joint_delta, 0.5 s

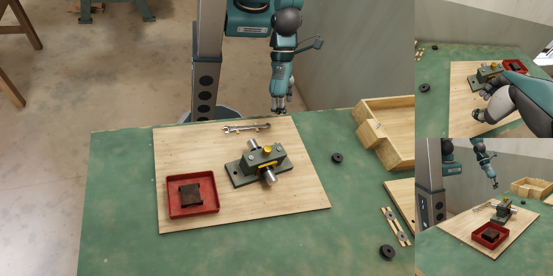R joints 87 16 135 -3 45, 122 -444 147, 43 -4 -90, -52 -83 -21, 32, tips 15 23 124, 21 70 125, 5 70 125. Torso joints 694. Base. Camera -180 -971 725, 8 57 -82, 100 -4 7

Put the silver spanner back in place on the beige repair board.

R459487566295229500t500499500m500500499 B500500500
